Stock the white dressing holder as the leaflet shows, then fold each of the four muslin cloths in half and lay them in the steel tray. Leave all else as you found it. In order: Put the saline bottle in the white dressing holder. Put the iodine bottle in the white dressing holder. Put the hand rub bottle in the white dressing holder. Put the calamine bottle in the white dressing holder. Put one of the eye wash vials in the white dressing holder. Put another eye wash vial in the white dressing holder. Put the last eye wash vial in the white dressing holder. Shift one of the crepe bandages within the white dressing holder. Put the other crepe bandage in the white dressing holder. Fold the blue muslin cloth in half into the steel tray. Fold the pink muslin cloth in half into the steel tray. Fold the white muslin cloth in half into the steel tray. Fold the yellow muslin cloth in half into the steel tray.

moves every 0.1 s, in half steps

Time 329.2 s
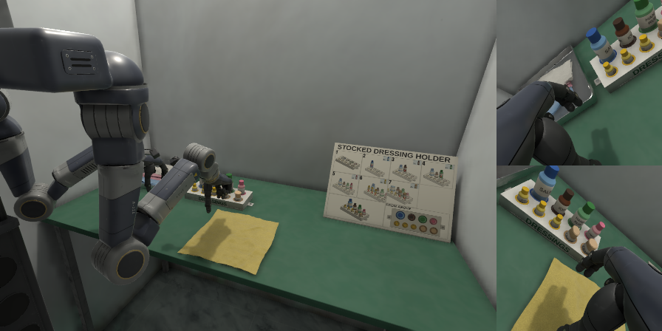C522 R474615447501600503533497594080t515499624i524594626m506594625r490540566l478539560e432604365 L416613475502600507467507406079t515500624i523406625m506406625r490460566l479461559e343605423

L551514427488500503500
L539510443490500503500
L519504471
hold
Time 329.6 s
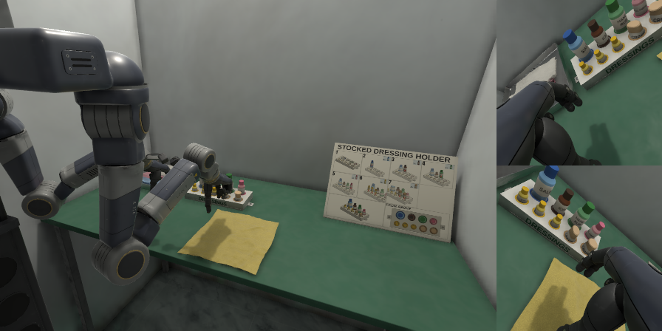C522 R474615447501600503533497594080t515499624i524594626m506594625r490540566l478539560e432604365 L423615465500600502467502406079t515500624i523406625m506406625r490460566l479461559e348604425

hold
hold
hold
B500499500
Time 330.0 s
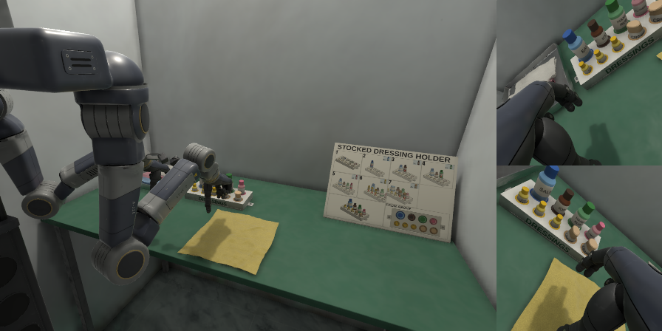C522 R474615447501600503533497594080t515499624i524594626m506594625r490540566l478539560e432604365 L423615465500600502467501406079t515500624i523406625m506406625r490460566l479461559e348604425

B500493500
B500481500
B500467500
R507502495500500500500 B499455500
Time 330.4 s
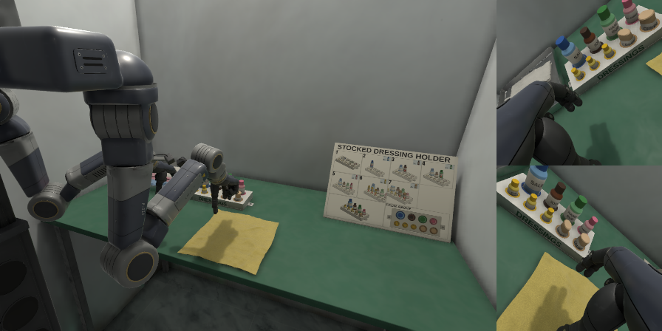C522 R483614444502600503533497594080t515499624i524594626m506594625r490540566l478539560e439604362 L431614463501600501467501406079t515500624i523406625m506406625r490460566l479461559e356604422

B499447500
B500444500
B500444501
B500448501
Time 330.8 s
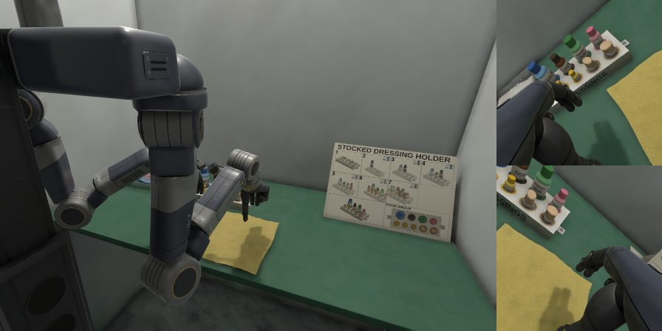C522 R507615436501600503533497594080t515499624i524594626m506594625r490540566l478539560e462604354 L456615454500600502467502406079t515500624i523406625m506406625r490460566l479461559e378604414

R496498500 B499455500
B499466500
B500478500
hold
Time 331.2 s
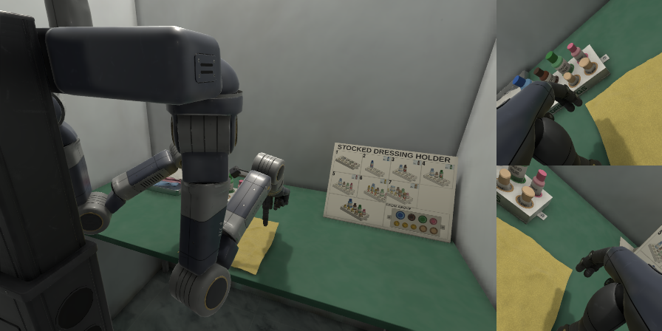C522 R520615431501600503533497594080t515499624i524594626m506594625r490540566l478539560e477604348 L469614449500600502467502406079t515500624i523406625m506406625r490460566l479461559e393604408

hold
hold
hold
hold
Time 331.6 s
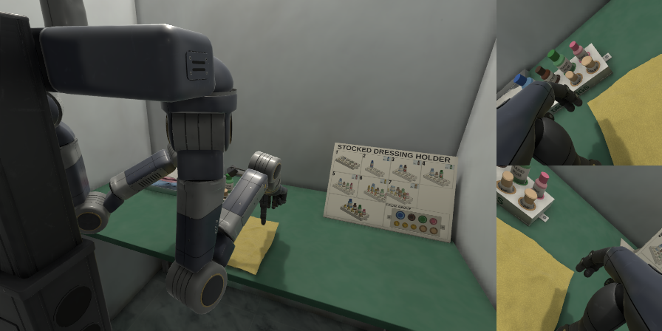C522 R518615432502600503533497594080t515499624i524594626m506594625r490540566l478539560e477604349 L467615450500600501467501406079t515500624i523406625m506406625r490460566l479461559e393604408

hold
hold
hold
hold
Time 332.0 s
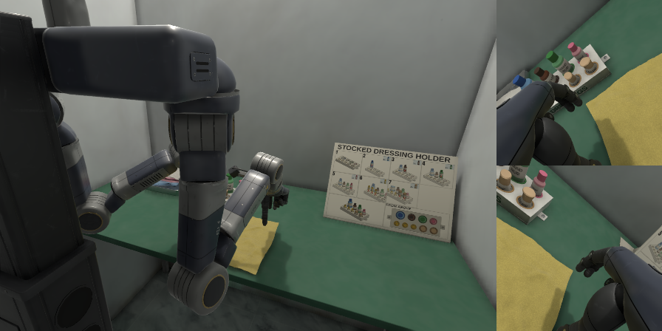C522 R519615431501600503533497594080t515499624i524594626m506594625r490540566l478539560e477604349 L468615449500600502467501406079t515500624i523406625m506406625r490460566l479461559e393604408

E491502
E468506
E441512
E426515
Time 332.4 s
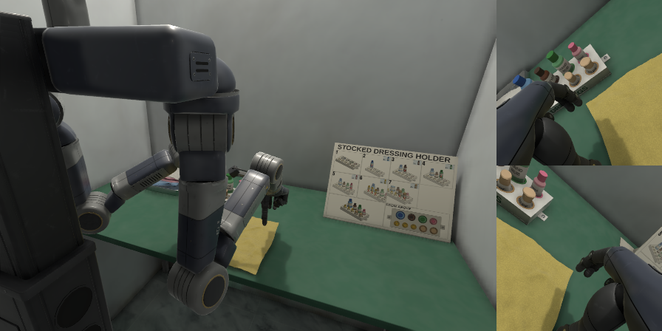C522 R519615431501600503533497594080t515499624i524594626m506594625r490540566l478539560e477604349 L468615449500600502467502406079t515500624i523406625m506406625r490460566l479461559e393604408

E432514
hold
hold
hold
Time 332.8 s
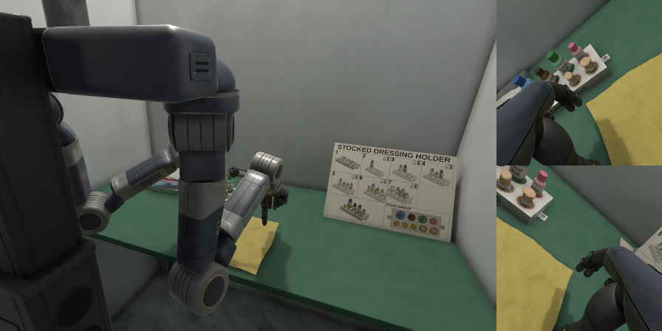C522 R519615431501600503533497594080t515499624i524594626m506594625r490540566l478539560e477604349 L468615449500600502467501406079t515500624i523406625m506406625r490460566l479461559e393604408

hold
hold
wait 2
R495518491 L498518492
R495538485498500501500 L496538484
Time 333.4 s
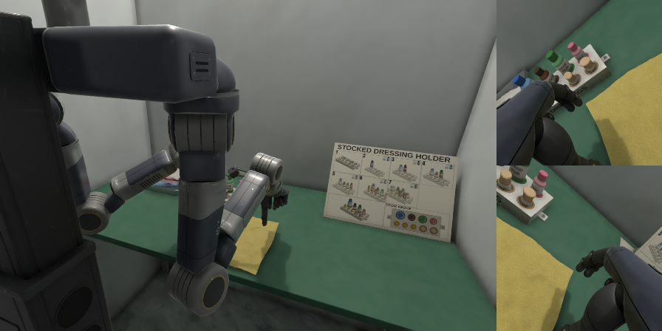C522 R519617431501600503533497594080t515499624i524594626m506594625r490540566l478539560e477604346 L468616449500600502467501406079t515500624i523406625m506406625r490460566l479461559e392604408

R493544481 L494546480498500501500
R494542483498502501500 L495544482
R494544483 L496544484
R494542483498500501500 L496544484498500501500
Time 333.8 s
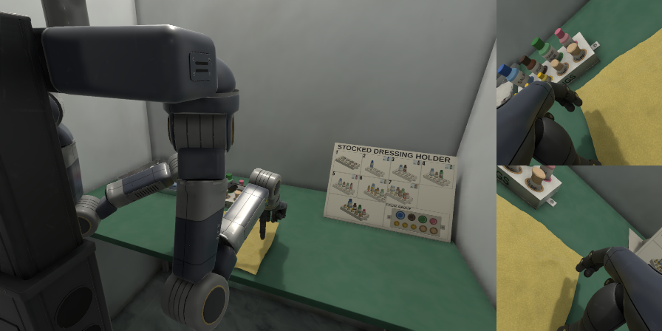C522 R518626427501600501534499594080t515499624i524594626m506594625r490540566l478539560e478600336 L467626445500600501467500406079t515500624i523406625m506406625r490460566l479461559e387605405

R495540485498500501500 L496542484
R495536487 L497538486499502498500
R495524491 L497526490
R496512497500500500500 L498514496500500500500
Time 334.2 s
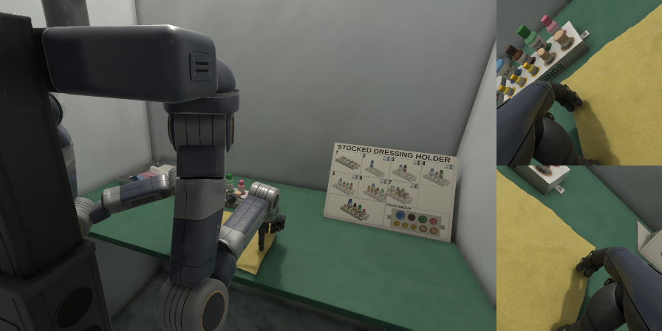C522 R517634424500600500534500594080t515499624i524594626m506594625r490540566l478539560e478598330 L467634443500600500466500406079t515500624i523406625m506406625r490460566l479461559e384606403

R499510498 L499510498
R499510498 L499510498
R497508499 L499508498
R497506499 L497508499
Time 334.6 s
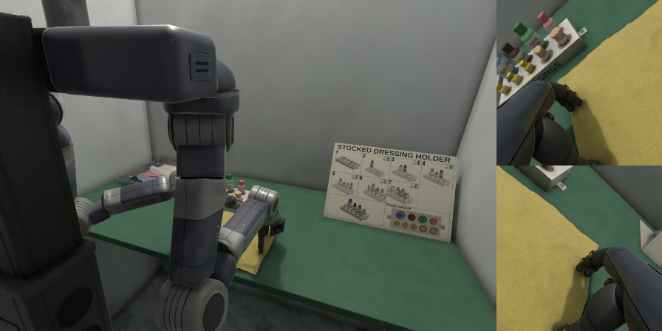C522 R517637424500600500534500594080t515499624i524594626m506594625r490540566l478539560e478597330 L467637442499600500466499406079t515500624i523406625m506406625r490460566l479461559e383606403

R499504498
hold
hold
Rt500504500i500497500m500496501 Lt500494500i500505500m500505500
Rt500512500i500489500m500488501 Lt500486500i500513500m500512500
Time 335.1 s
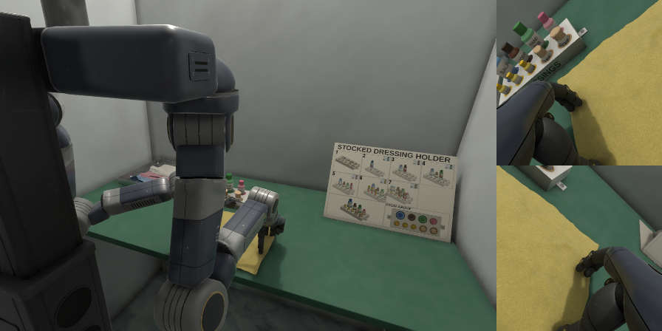C522 R517637424500600501534499594079t515500624i524593626m506594625r490540566l478539560e478597329 L467637443500600500466500406077t515499624i523407625m506406625r490460566l479461559e383606402

Ri500489500m500488500 Lt500486500i500513500m500513500
Rt500511500i500489500m500501500 Lt500488500i500513500m500512500
Rt500510500i500490500m500504500 Lt500496500i500505500m500512500
Rt500510500i500495500 Lt500497500i500505500m500510500
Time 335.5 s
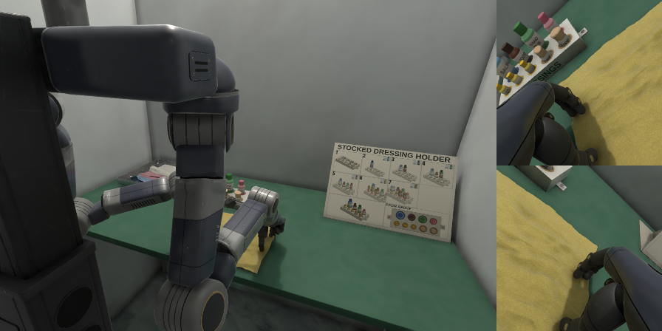C522 R517637424500600501534499594059t515511625i524579626m506590625r490540566l478539560e478597329 L467637443500600500466500406050t515485624i523422625m507418625r490460566l479461559e383606402

Rt500499500i500499500m500499500 Lt500497500m500505500
Rt500503500i500498500m500495500r500500499l500500499 Lt500497500m500504500
Rt501508499i500495499m500492499r500500497l501500497 Lt500496500
Rt501511499i500495499m500492499 Li500502500m500502500r500500499
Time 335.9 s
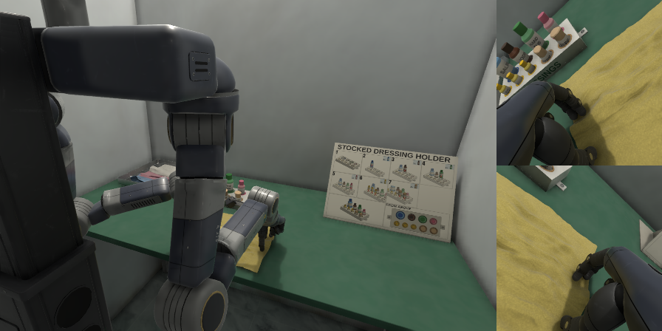C522 R517637424500600500534500594054t515513625i524575625m506588625r490540565l479539559e478597329 L467637443500600500466500406045t515483624i523425625m507422625r490460566l479461559e383606402

Rt501511499i500495499m500493500r500500497l501501497 Lt500492499i500505499m499505499r500500497l500500498
Rt501511499i500495500m500495500r500500497l501500497 Lt501490499i500506500m499506499
Rt501510499i500496500m500495500r500500497l500500498 Lt501491499i500505500m500507499r500500497l500500497
Rt500508499i499495500m500494500r500500497l500500498 Li500504500r500500497
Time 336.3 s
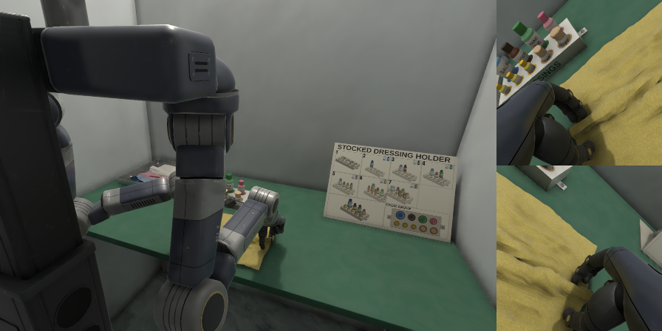C522 R517637424500600500534500594037t516523624i524569625m506581625r490540561l479540555e478597329 L467637443500600500466500406031t516475624i524429625m506428624r490460563l479461557e383606402

Rt500507499i499495500m500493500r500500497l500500498 Lt500498500i500504500m500503500r500500497l501499498
Rt500504500l500501498 Lt499500500r500500497l501499498
Rt500501500i500498500r500501498l500501498 L498504496t499508501i500495500m500496501r500499504l500501504
Rt500498501l500501499 Lm500495501l500501505
